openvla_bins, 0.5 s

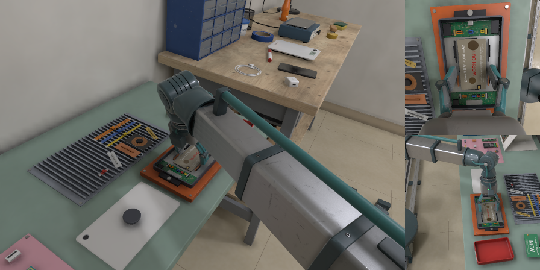R -29 50 746, 8 60 80, 85 37 -37, 66. Camera 509, 10 -80 -58

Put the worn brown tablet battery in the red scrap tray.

128 129 129 128 128 128 123
